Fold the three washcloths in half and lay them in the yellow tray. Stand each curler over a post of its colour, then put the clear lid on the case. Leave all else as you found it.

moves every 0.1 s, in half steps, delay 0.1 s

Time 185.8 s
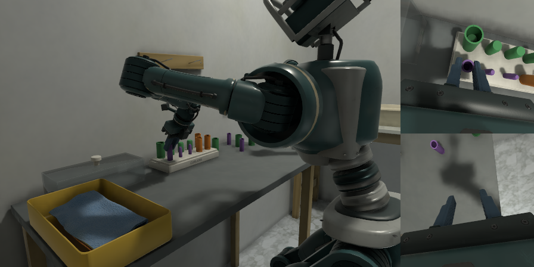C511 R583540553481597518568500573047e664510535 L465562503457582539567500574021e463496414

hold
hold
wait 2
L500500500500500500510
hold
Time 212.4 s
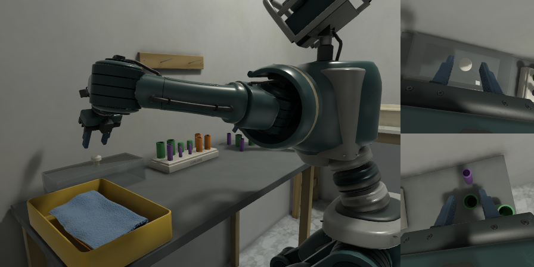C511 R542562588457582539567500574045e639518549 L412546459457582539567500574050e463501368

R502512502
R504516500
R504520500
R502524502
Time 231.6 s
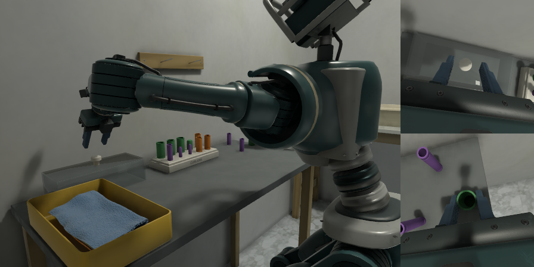C511 R561572594458582539568500574032e652518543 L412546459457582539567500574050e463501368

hold
R500500500500500500495
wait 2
R500496500
R500490500
R500486500
R500484500
R500480500
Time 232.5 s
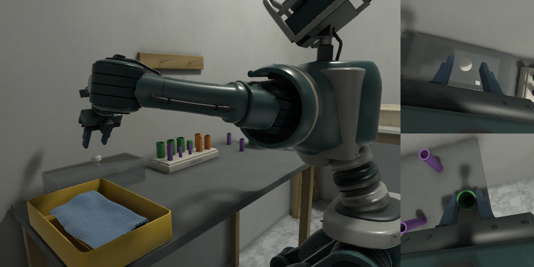C511 R561570594458582539568500574032e652518543 L412546459457582539567500574050e463501368

R500476500
R498472500
R498468500
R496464498
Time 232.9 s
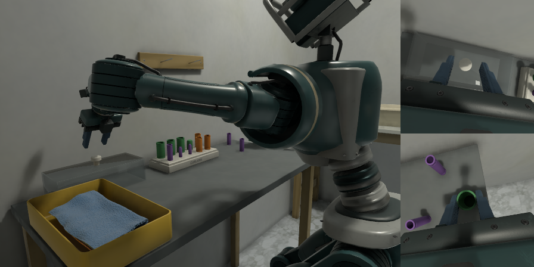C511 R561565594458582539568500574032e652517543 L412546459457582539567500574050e463501368

R496462498e500488502
R493458495e498488504
R491456495e496492504
R487454490500502500500e489494507
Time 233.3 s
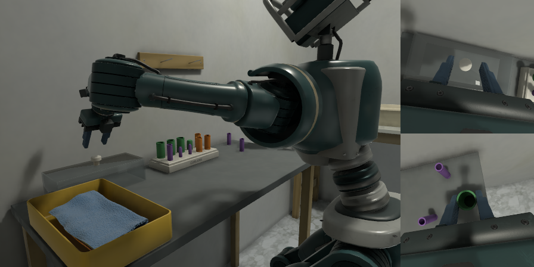C511 R560557594458582539567500574032e652515543 L412546459457582539567500574050e463500368

R481452488e485492506
R476456485e479492510
R470462482e479490510
R468476480
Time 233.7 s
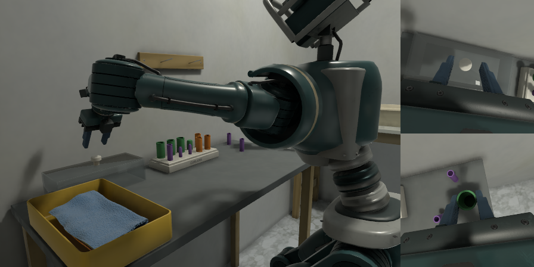C511 R555546590458582539568500573032e647513546 L412546459457582539567500574050e463501368

R468490478
R468498478
R467500476
R465500476
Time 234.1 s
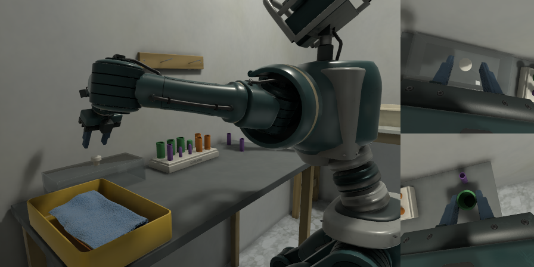C511 R548543586458582539568500573032e642512548 L412546459457582539567500574050e463501368

R465500476
R461500473
R461500473
R459500473
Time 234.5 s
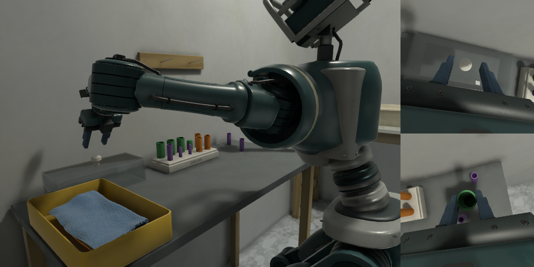C511 R540543580459582539568500573032e635512550 L412546459457582539567500574050e463501368

R459500471502498502500
R457500471
R457498471
R455500471e453492507
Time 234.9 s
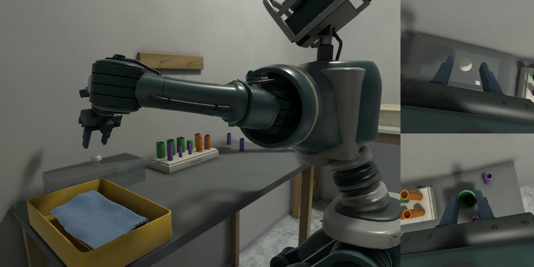C511 R532543574458582539567500574032e629512552 L412546459457582539567500574050e463501368

R455500469e453492505
R455500469e455490503
R455500469e449498502
R455498469e450498500 Le500500500
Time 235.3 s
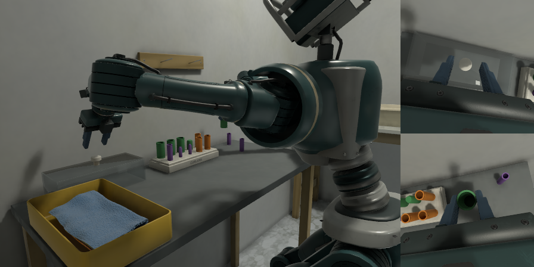C511 R522543568458582539567500574032e619511553 L412547459457582539567500574050e463501368

R455500469e452496498
R455500469e450494496
R455498469e448492494
R455500469e452500494
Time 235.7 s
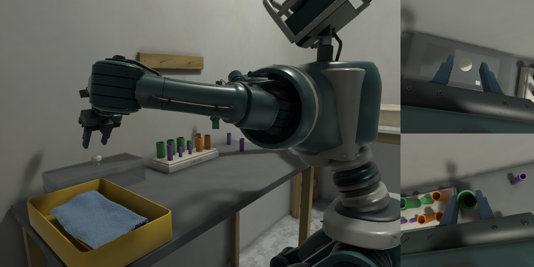C511 R512543561458582539567500574032e608510553 L412546459457582539567500574050e463501368

R455500471e453500492
R457500471
R457500471
R457498471
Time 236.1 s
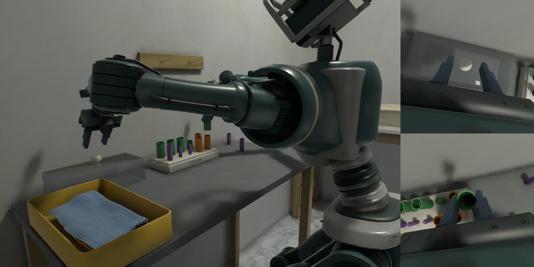C511 R501543553458582539567500574032e594509550 L412547459457582539567500574050e463501368

R459500471
R461500473
R463500473
R467500476
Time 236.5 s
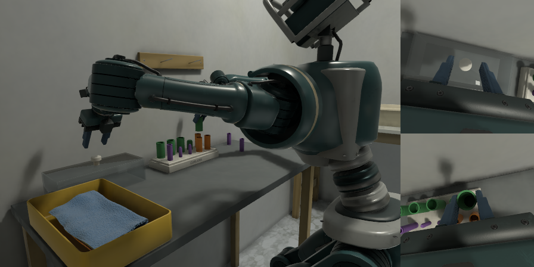C511 R493543548458582539567500574032e587509548 L412546459457582539567500574050e463501368

R470502480
R474508483
R476514483
R483518488
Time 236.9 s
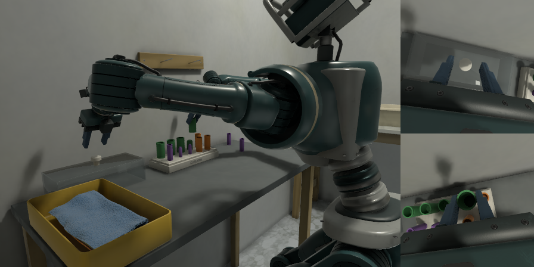C511 R485544543458582539568500574032e578509544 L412546459457582539567500574050e463501368

R491518493
R495518495
R496518498
R498514498
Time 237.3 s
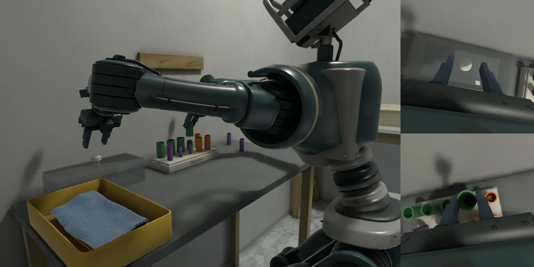C511 R483548541458582539568500574032e577511544 L412546459457582539567500574050e463501368

R500510500
R500506500
hold
hold
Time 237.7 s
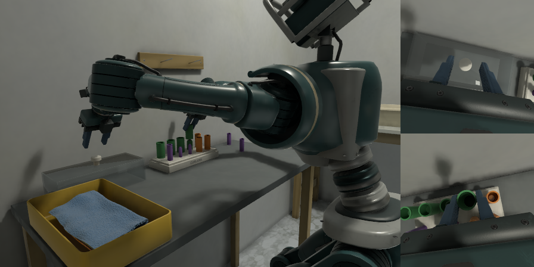C511 R483550541458582539567500574032e577512544 L412546459457582539567500574050e463501368

hold
R500502498
R500504498502500500500
R500508498
R500510500
R500510500
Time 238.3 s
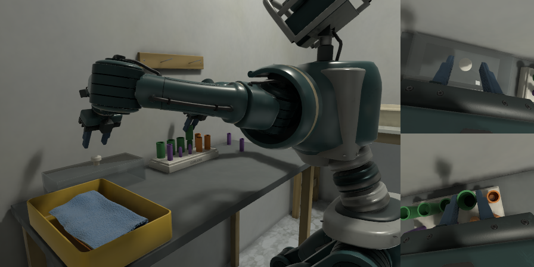C511 R483551541458582539568500574032e577513544 L412546459457582539567500574050e463501368

R500510500
R500510500
R500512500
R500512500
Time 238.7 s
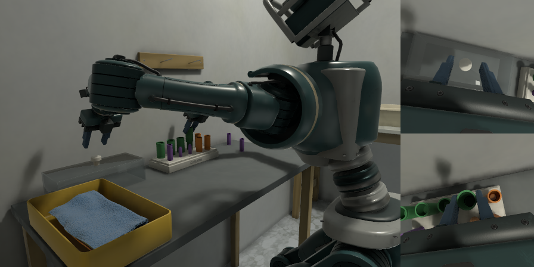C511 R483554541458582539567500574032e577514544 L412546459457582539567500574050e463501368

R500510500
R500510500
R500510502
R500510502
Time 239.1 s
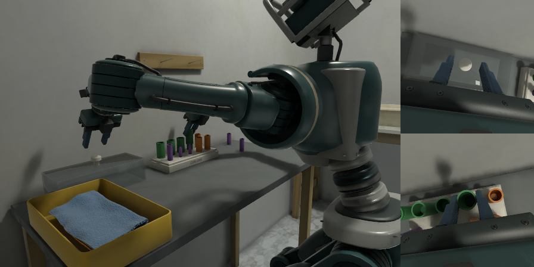C511 R483556541458582539568500574032e577515544 L412546459457582539567500574050e463501368

R500510500
R500512500
R500512500
R500510500
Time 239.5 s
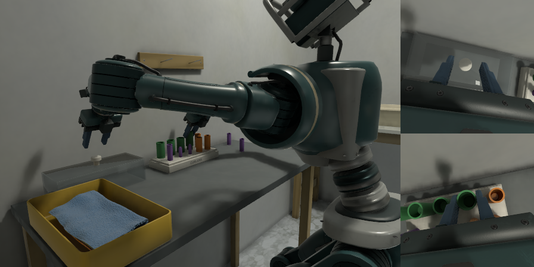C511 R483559541458582539568500574032e577516544 L412546459457582539567500574050e463501368

R500510500
R500512500
R500512500
R500510500
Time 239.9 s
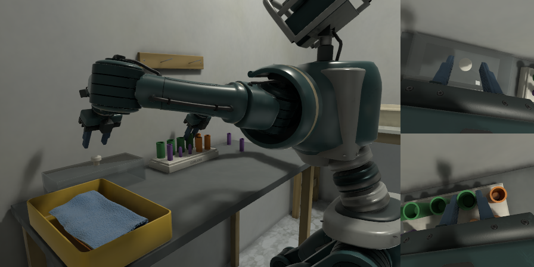C511 R483561541458582539568500574032e577518544 L412546459457582539567500574050e463501368

R500510500
R500510500
R500512500
R500500500
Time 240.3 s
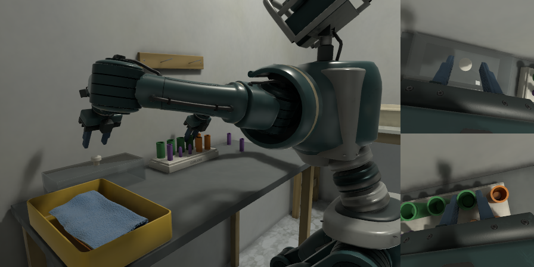C511 R483562541457581540568500574032e577518544 L412546459457582539567500574050e463501368

hold
hold
hold
hold
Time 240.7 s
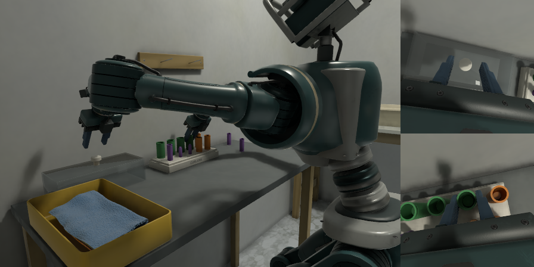C511 R483562541458582539568500574032e577518544 L412546459457582539567500574050e463501368

hold
R500500500500500500510
R500500500500500500506
hold
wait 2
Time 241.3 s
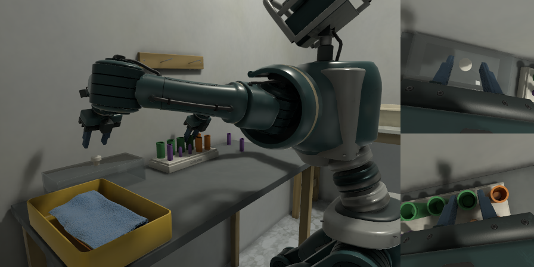C511 R483562541458582539568500574038e577518544 L412546459457582539567500574050e463501368

hold
R500496500
R500490498
R500484498
R502478500
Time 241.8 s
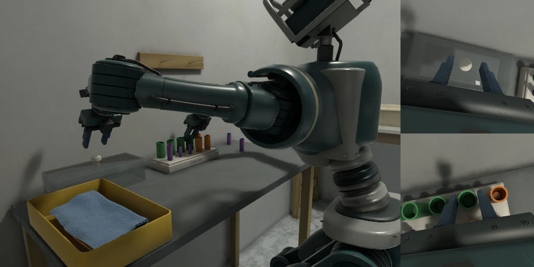C511 R483560541458582539568500574038e577517544 L412546459457582539567500574050e463501368

R502474500
R504470500500500500494
R512468501
R519468506
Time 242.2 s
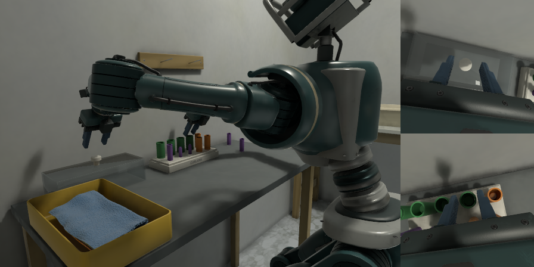C511 R484554541458582539567500574032e578514544 L412546459457582539567500574050e463501368

R527478511
R533492514
R540498519
R544500521498500500500
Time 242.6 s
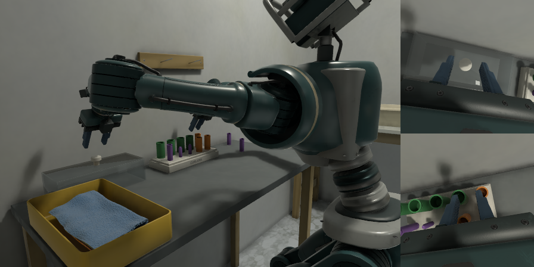C511 R492551544458581539567499574032e585513547 L412546459457582539567500574050e463501368

R546500521
R548500522
R546502520
R546502520
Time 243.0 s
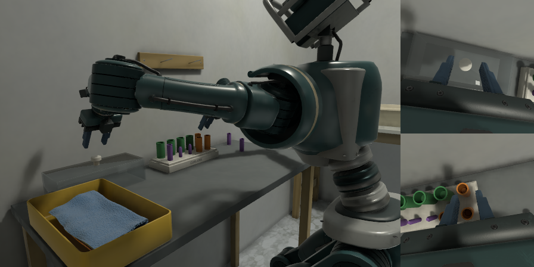C511 R502551549457582539567500574032e596514551 L412546459457582539567500574050e463501368

R544502517
R545504513
R545506513
R545506513
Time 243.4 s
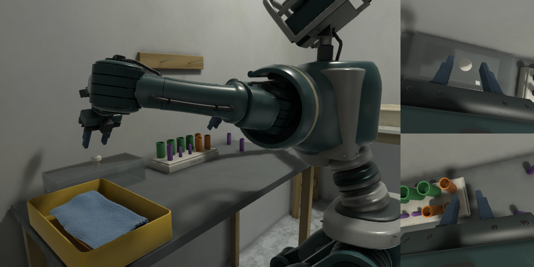C511 R512552552457582539567500574032e607515553 L412546459457582539567500574050e463501368

R545506513
R545508513e546498501
R545510515e546496499
R545508515
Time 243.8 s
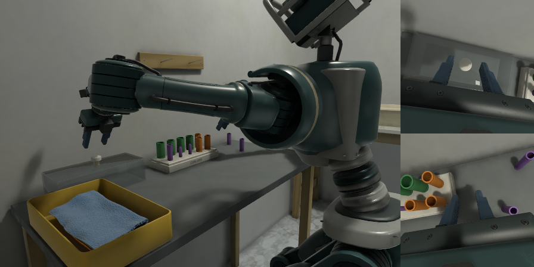C511 R522553555457582539567500574032e617515553 L412546459457582539567500574050e463501368

R542510517498500500500
R542510521
R542510523
R540512523
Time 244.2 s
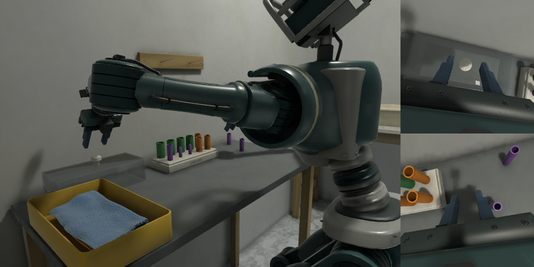C511 R530555559457582539567500574032e626515552 L412546459457582539567500574050e463501368

R538514521
R536514518
R530514516
R527514513
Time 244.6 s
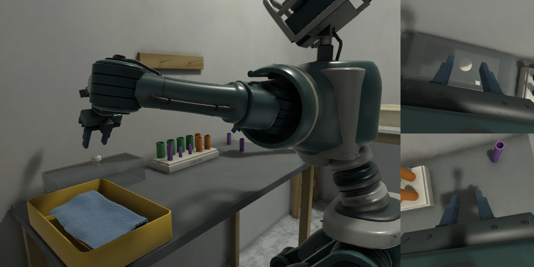C511 R538558563457582539567500574032e635516550 L412546459457582539567500574050e463501368

R521514509
R517514506
R513512506
R510508503
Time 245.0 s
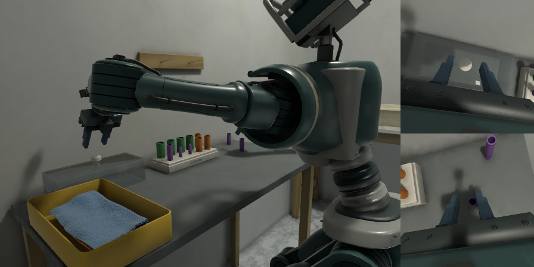C511 R543561565457582539568500574032e641517548 L412546459457582539567500574050e463501368

hold
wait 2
R500502502
R500506502
R502512500
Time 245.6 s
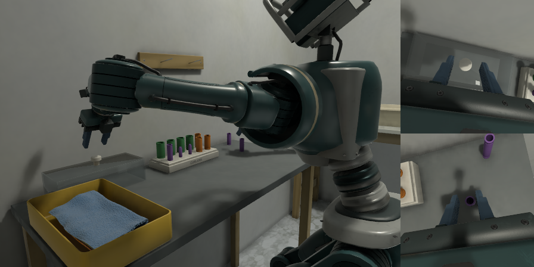C511 R544562565457582539568500574032e642517548 L412546459457582539567500574050e463501368

R502516500
R502520500
R502524500
R502528500
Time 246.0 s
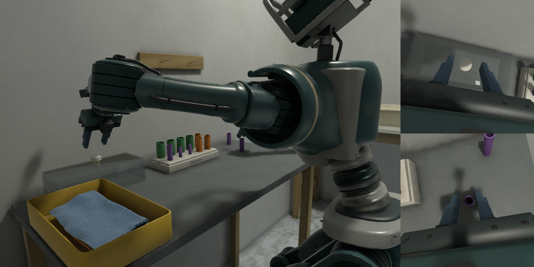C511 R544566565457582539567500574032e642519548 L412546459457582539567500574050e463501368

R500528502
R500524500
R500516500
R500508500
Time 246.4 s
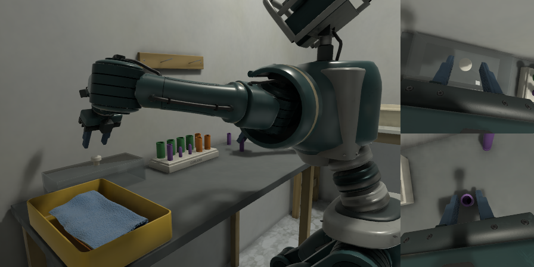C511 R544572566458582539568500574032e642520548 L412546459457582539567500574050e463501368

hold
hold
hold
R500500500500500498495
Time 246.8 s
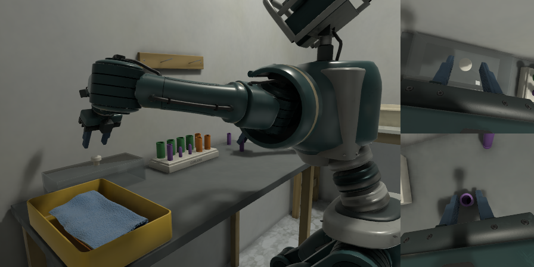C511 R544572566457582539568500574032e642520548 L412546459457582539567500574050e463501368

hold
R500500500500500500495
hold
R500500500500500500495
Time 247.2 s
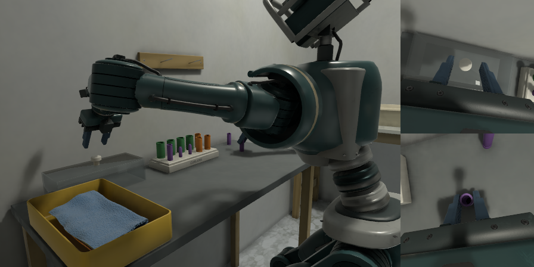C511 R544572566458582539568500574023e642520548 L412546459457582539567500574050e463501368

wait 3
R500500500500500500495
hold
hold
R500494500
R500490500
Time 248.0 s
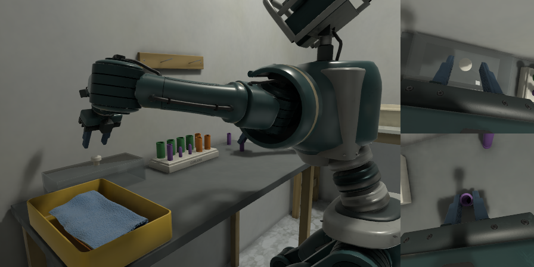C511 R544572566458582539568500574021e642520548 L412546459457582539567500574050e463501368

R500486500
R500484500
R500480500
R500476500
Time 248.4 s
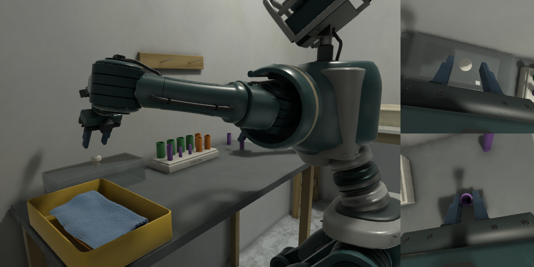C511 R544568566458582539568500574021e642519548 L412546459457582539567500574050e463501368

R498472500
R498468500
R496464498e502486502
R496462498e500484502
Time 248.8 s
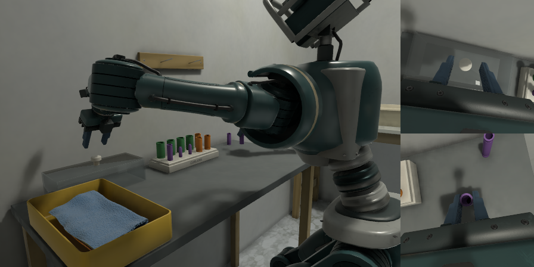C511 R544562565458582539568500574021e642518548 L412546459457582539567500574050e463501368

R493458495e493484505
R491456493
R487454490
R481452488
